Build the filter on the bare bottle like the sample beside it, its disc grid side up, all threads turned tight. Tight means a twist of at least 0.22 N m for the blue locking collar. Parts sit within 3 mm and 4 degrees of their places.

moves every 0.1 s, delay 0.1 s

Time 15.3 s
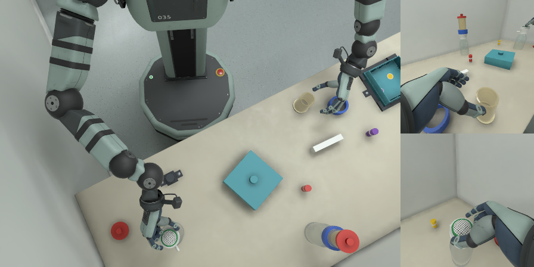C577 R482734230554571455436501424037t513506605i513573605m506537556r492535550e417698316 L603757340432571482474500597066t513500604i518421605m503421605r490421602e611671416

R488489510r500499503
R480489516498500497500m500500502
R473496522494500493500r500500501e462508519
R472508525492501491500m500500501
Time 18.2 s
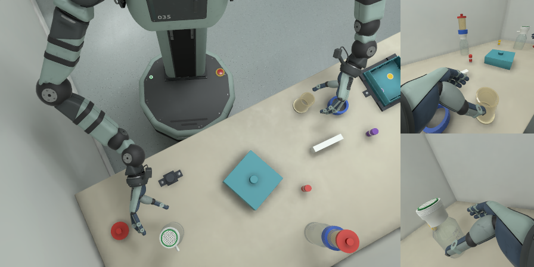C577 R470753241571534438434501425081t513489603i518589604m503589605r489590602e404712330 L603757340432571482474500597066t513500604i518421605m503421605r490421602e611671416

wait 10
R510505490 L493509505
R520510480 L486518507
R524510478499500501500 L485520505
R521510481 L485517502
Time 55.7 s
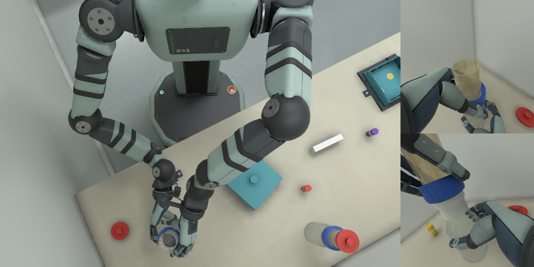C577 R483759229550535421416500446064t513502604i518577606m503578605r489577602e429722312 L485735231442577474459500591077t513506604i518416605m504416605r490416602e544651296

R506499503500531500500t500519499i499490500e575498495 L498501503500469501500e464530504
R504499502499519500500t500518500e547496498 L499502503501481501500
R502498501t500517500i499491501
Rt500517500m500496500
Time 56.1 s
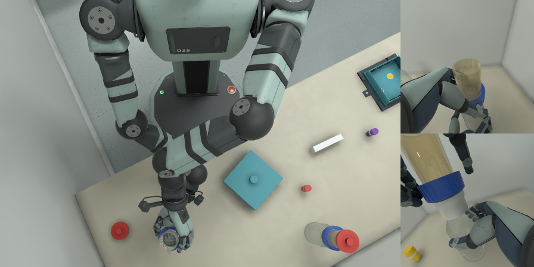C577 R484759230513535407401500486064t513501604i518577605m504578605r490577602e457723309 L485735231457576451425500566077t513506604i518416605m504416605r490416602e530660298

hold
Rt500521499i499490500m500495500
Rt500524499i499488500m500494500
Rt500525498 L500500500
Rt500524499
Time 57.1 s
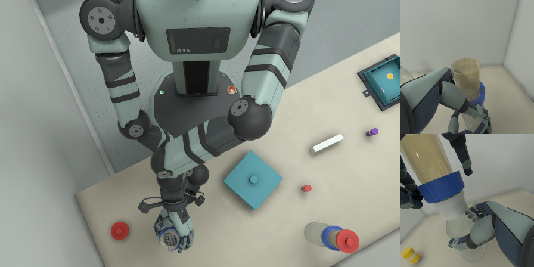C577 R484759230512535407401500487064t513501604i518577606m504578605r490577602e458723309 L485736231457576451424499565077t513506604i518416605m504416605r490416602e530661298

L502500501500503500500i500505500m500505500e510504496
L501500501500502500500t500496500i500505500m500505500r500505500e507505497
L501500501500502500500t500496500i500505500m500505500r500505500
R499499501500498500500 L500499501500504500500t500496500i500501500
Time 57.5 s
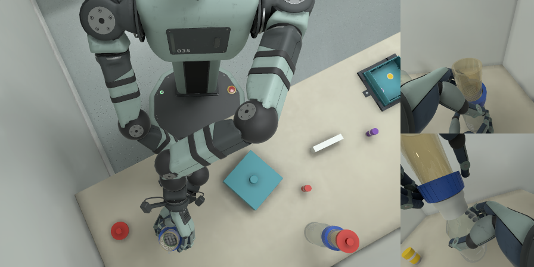C577 R484759230512535407401500487064t513501604i518577606m504578605r490577602e458723309 L486736231456576452426500567067t512500605i518422605m504421605r490421602e533662297

R498499500500487500500 L500499500500515500500i500502500m500501500r500504500
R496499499499474500500 L500499499499526499500t500488501i500507501m500503500r500504500
R495498498499464500500 L501499498499534499500t501478499i500513500m500506500
R496497498499458499500 L501499498500539500500t501475498i500515500m500508500
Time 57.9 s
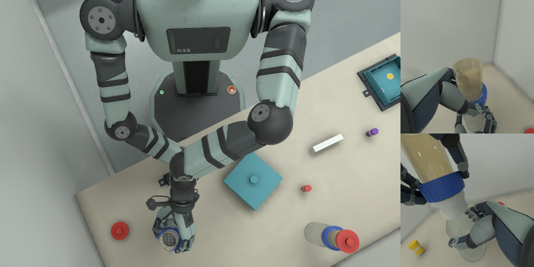C577 R484759230529535411405500469063t514501604i518577606m504578605r490577602e444722308 L486736231448576462442500582061t513497605i518423605m503423605r490426602e542658295

R498497499499464499500 L501498499500534500500t500475497i499516499m500510499r500504500
R500498501500475499500 L501498500500524500500t500476497
R500498501500481499500 L501498500500517501500t500478497m501509499
R500498500500483499500 L501498500499515501500t500479498i500513500m501507500
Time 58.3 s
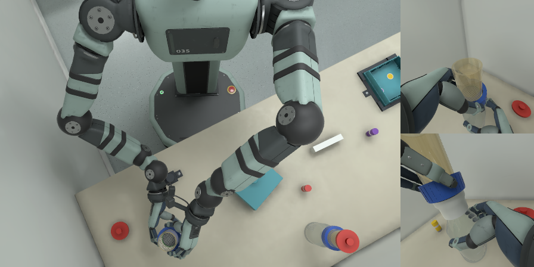C577 R483759229568535435431500428063t513501604i518577606m504578605r490577602e417715311 L485736231437577491486500599059t513495605i517425605m503424605r490428602e554654295

R500498499500483500500e487490501 L500499500499515500500t500481499i500511500m501506500
R499499499500483500500 L500499500500516500500t500484499i500509500m501505500r500502500
R499499498499475500500 L500499499500524500500t499486500i500508500
R500499496499465500500 L499499497500534500500t499488500i499507500m500504500
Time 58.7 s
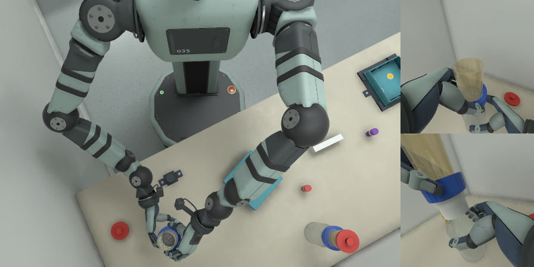C577 R483759229582535455451501413063t513501604i518577606m504578605r490577602e411710311 L485736231436577506509500600059t513496605i518425605m503424605r489428602e557656294

R500499496500465500500 L499499498499534500500t499488500i499506500
R500500498501471500500 L500499500499527500500t499486500
R501499499500476500500 L500499501500523500500i500507500m501504500
R501499500500482500500 L500499502500517500500e482541504
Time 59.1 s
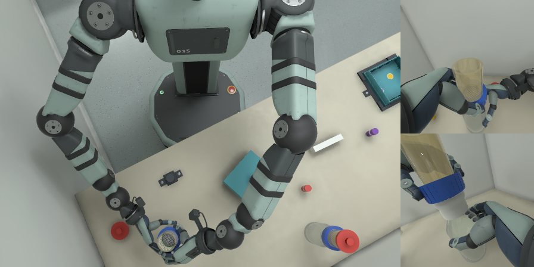C577 R483759229594535497497501400063t513501604i518577606m504578605r490577602e412704306 L485736230445577533552500585060t513497605i517425605m503425605r489428602e554669293

R502499501500491500500 L501499502500508501500t499485500
hold
hold
hold
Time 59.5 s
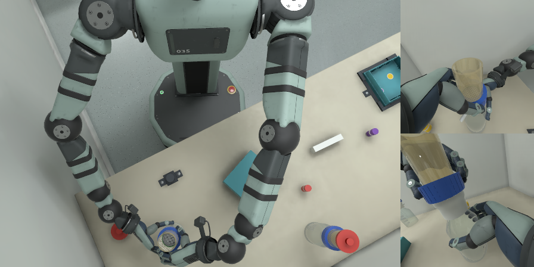C577 R483759229593535512513500401063t513501604i518577606m504578605r490577602e416704304 L485736230451576542565500576060t513497605i518425605m503425605r489428602e550680294

hold
hold
R502499502 L501499503
hold
R501499502 L501499503499500500500
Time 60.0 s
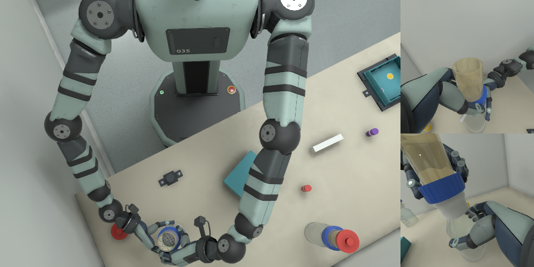C577 R484759229593535512513500401063t513501604i518577606m504578605r490577602e416704304 L485736230451576542565500576060t513497605i518425605m503425605r489428602e550679294

hold
hold
R501499502500501500500 L500499502500499500500t499488500i499506500m501503500r501501500
R501499502500502500500 L501499503500498500500t500496500i500502500m500501500
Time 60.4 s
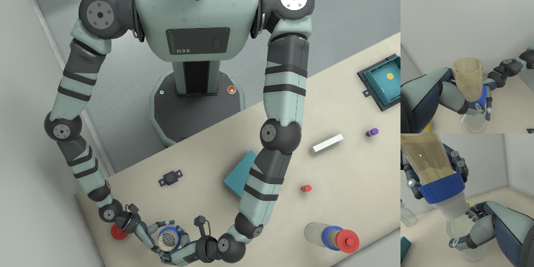C577 R483759229593535512512500401063t513502604i518577606m504578605r490577602e416704304 L485736230451577542565500576060t513497605i518425605m503425605r489429602e550679294

R501499502500503500500 L501499503499497501500t500501500i500499500m500499500r500499500
R501499502500503500500 L501499502499497501500
R501499502500503500500 L501499502500497500500i500499500m500499500r499498500
R500499502500506500500 L501499502500494500500t500500501i500498500m500498500
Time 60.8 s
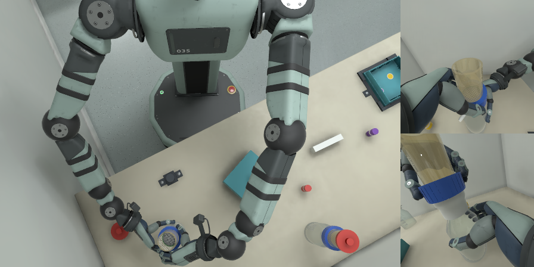C577 R484759229593535508509500400063t513501604i518577606m504578605r490577602e415704304 L485736230449577539562500579063t512500604i518424605m503424605r489428602e552676293

R500499503500515500500e489505510 L501499503500485501500t500502500i500497500m500496500r500496500
R501499504500524500500 L501498504500476501500t501506500i500493500m500493500r500492500
R501499506500530500500 L502498505500470500500t501506499r500490500
R502498506499536500500 L503499505501464500500
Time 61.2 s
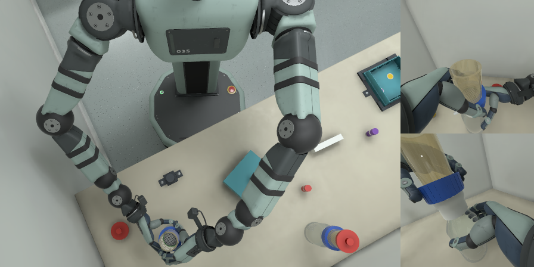C577 R484759229592535483482500402063t513502604i518577606m504578605r490577602e410705308 L485736230440576525539500592073t513504605i518419605m503418605r489421602e557666293

R503498505500541500500e515527509 L502500505501459501500t500500499
R504498504500543500500 L502500505500457500500t500499500r501499500
R504498504500544500500 L501500505500457500500
R505499504500543500500 L500499504500458500500
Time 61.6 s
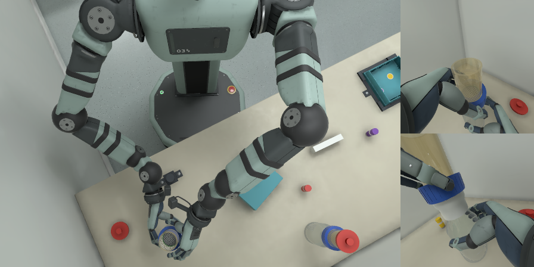C577 R483759229566535434429500429063t512502604i518577606m504578605r490577602e415715312 L485736231437576487479499598076t513505604i518417605m503417605r489416602e556656294

R506500504500540500500 L499500504500460500500
R507501504500538500500e588505491 L499500503500462500500
R506499503500530500500e571496494 L499500503500470500500
R503498501499516500500 L499501503500485500500
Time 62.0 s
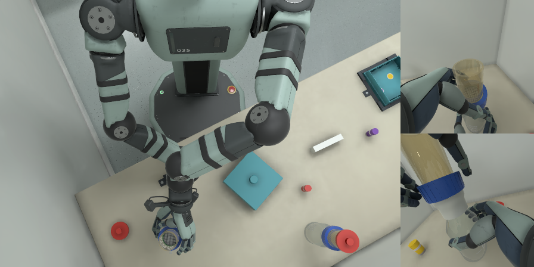C577 R484759230520535409402501479063t514501604i519577606m504578605r490577602e448722308 L486736231454576454430500571076t513505604i518417605m503417605r490416602e539661295

hold
L500500501500499500500
hold
hold
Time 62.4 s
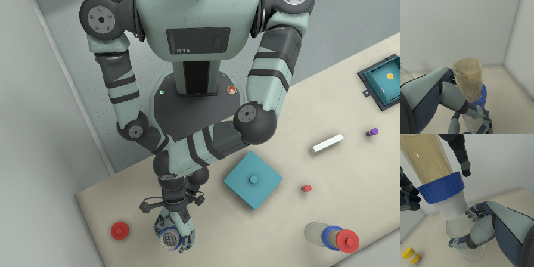C577 R484759230512535407401501487063t513501604i519577606m504578605r490577602e457721308 L486736231458576451424500565076t513505604i518417605m503417605r490416602e533664297

L500499501500501500500t500496500i500504500m500503500r500502500
L501499502500502500500t500494500i500505500m500505500r500506500
L501499502500503500500t500494500i500505500r500504500
Lt500494500i500505500m500505500r500504500
L501500501500502500500i500504500m500505500r500504500
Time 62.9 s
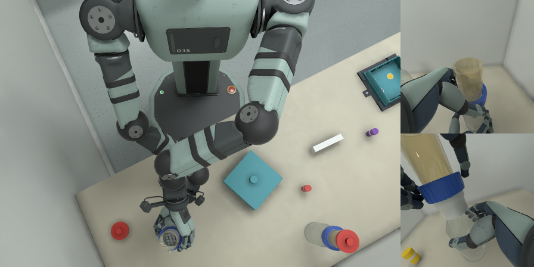C577 R484759230512535407401501487063t513501604i519577606m504578605r490577602e457721308 L486736231457576452426500567066t513500604i518422605m503421605r490420602e534664296

R500499501500498500500 L500500500500505500500t500495500i500502500m500501500r500507500
R498499500500486500500 L500499499500515500500t500487501i500506501m500502500
R496499499499472500500 L501499499500527499500t500479499i499511500m500504499
R495498497499462500500 L501500498500536499500t500482499
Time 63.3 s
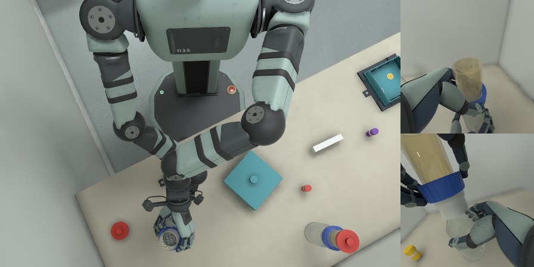C577 R484759230519535409402500479063t514502604i519577606m504578605r490577602e452721307 L486736231452576457434500575061t513496604i518423605m503422605r490426602e539661295

R496497497499458500500 L502500497500540500500t500481499i500512500m501507500r500503500
R498498500499465499500 L502499499499533500500t499483499m501506500
R500498501500475498500 L502498500499523500500t499485499i500510500r500502500
R500498500500481499500 L501498500500517500500m500505500r500502500
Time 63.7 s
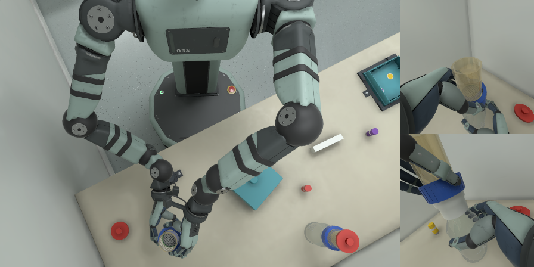C577 R483759229563535431426500433063t513502604i518577605m504578605r490577602e420715310 L485736231437577486479500598059t514495605i518424605m503423605r490426602e554655295

R500498500500483500500 L501499500500515501500t498486499i499509500
R500498499500484500500 L501499500499515501500i499508500m500504500
R500499499500483500500 L500499499499517500500t499487499
R499499497499474500500 L500499498500525500500t499488500i500507501m501503500
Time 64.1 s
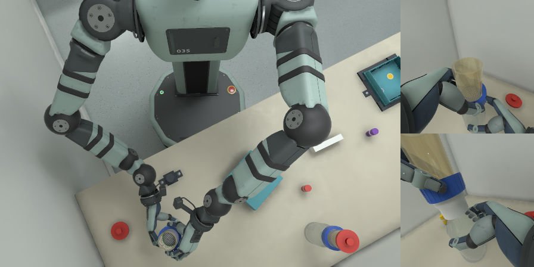C577 R484759230579535450446501416063t513502604i518577605m504578605r490577602e412709310 L485736231435576502503500600060t513496605i517424605m503423605r489427602e558657294

R499499496499464500500e497486493 L499499498500534500500t499489500i500506500
R499499497500465500500 L499500498499533500500t499490500i500505500m501502500
R500499498501472500500 L499500499499527500500t499488500i500506500m500503500
R502499499500476500500 L500499500499523500500
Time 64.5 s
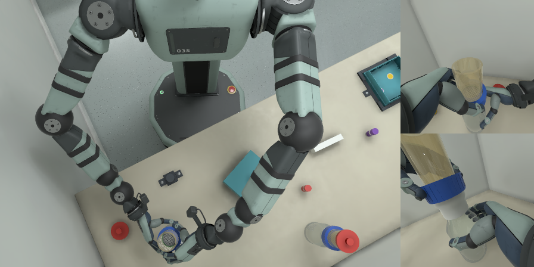C577 R483759229593535489488500401063t513502604i518577605m504578605r490577602e411704307 L485736230442576529545500589060t513496604i517424605m503423605r489427602e556667293

R503499501500483500500 L501499502500516500500t498489500e483535502
R502499502500492500500 L501499503500507500500m501502500
L501499503i500505500
Lt498490500
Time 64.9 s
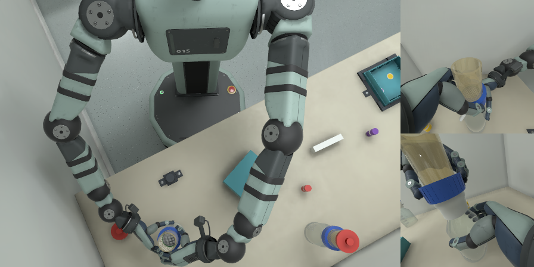C577 R483759229593535512512501401063t513502604i518577605m504578605r490577602e416703304 L485736230451576542565500576060t513496604i518424605m503424605r489427602e551678293

Lm500502500
L501499502500499500500t499495500i500502500m500501500r500501500
R502499502500502500500 L501499502500498500500t500499500i500499500m500499500r500499500
R501499502500503500500 L501499502499497501500t500501500
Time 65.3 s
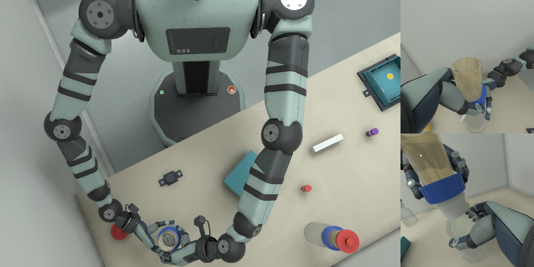C577 R483759229593535512513500401063t513502604i518577605m504578605r490577602e416703304 L485736230451577542565500576061t513497604i518424605m503423605r489427602e551678293

R501499502500503500500 L501499503499497501500i500499500m500499500
R501499502500503500500 L501499503500497500500t500501500i500499500m500498500r500498500
R500499502500504500500 L502499502500496500500t500501500i500498500m500498500r500498500
R500499502500511500500 L501499502500489500500t500505500i500495500m500495500r500494500
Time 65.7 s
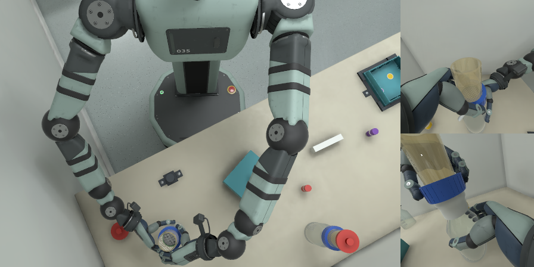C577 R484759229593535508508500400063t513502604i518577605m504578605r490577602e415703304 L485736230449577539562500579064t513499604i518423605m503422605r489426602e553676293

R501499504500521500500e486505512 L501499503500478500500t500508500i500494500m500494500r500491500e514472500
R501498506500529500500 L502498505500471501500t500505500m500496500
R501498506500535500500 L503498506500466501500t500501500
R503498505499540500500 L502499506501460500500
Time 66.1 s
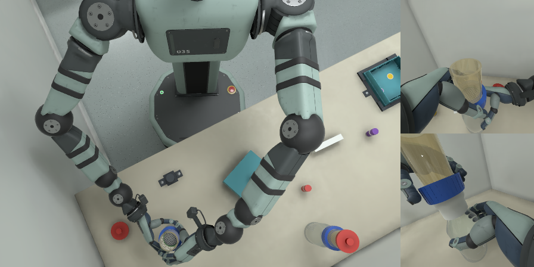C577 R484759229592535482480500402063t513502604i518577605m504578605r490578602e409705309 L485737230440576523537500593077t513506604i518417605m503416605r489417602e559665293

R504498504499543500500 L502500505501457500500
R504498504500544500500e548534499 L501500505500456500500
R505499503500545500500e569533495 L500500504500456500500
R505500504500544500500e586522490 L499500505500457500500
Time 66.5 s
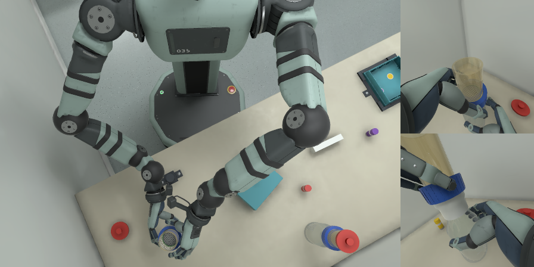C577 R483759230564535431427500432063t512502604i518577605m504578605r489578602e420716310 L486736231437576484475499597076t513505604i518416605m503416605r489416602e556657294

R507501504501542500500t501521499m500494500r500495501e593505488 L499500504500459500500
R507499503500532500500e573496493 L499500504500468500500
R504498502499516500500 L499501503500483500500
hold
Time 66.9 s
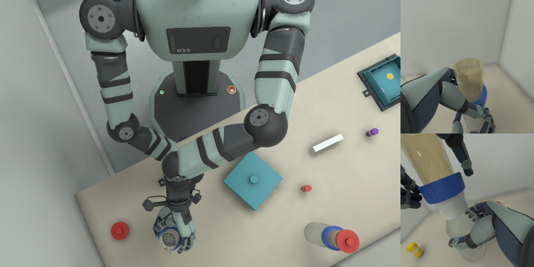C577 R484759230516535408401500483064t514502604i519577606m504578605r490577602e454720306 L486736231456576453427500568076t513505604i518416605m503416605r489416602e537665295

Rt500522499r500497500
hold
hold
L500500501500501500500t500498500i500502500m500501500r500501500
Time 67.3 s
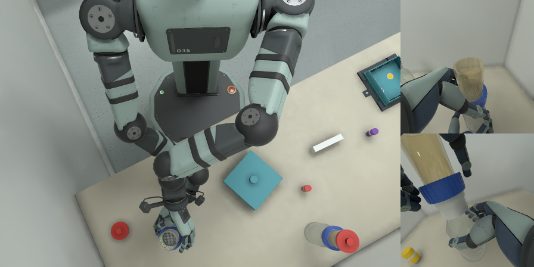C577 R484759230512535407401500487063t514502604i519577606m504578605r490578602e456720306 L486736231458576451424500565076t513505604i518416605m503416605r489416602e534666296

L500500501500503500500t500494500i500506500m500505500r500505500
L501499501500503500500r500504500
L501499501500502500500t500495500i500505500m500505500r500504500
L501499500500502500500t500495500i500504500m500505500r500504500
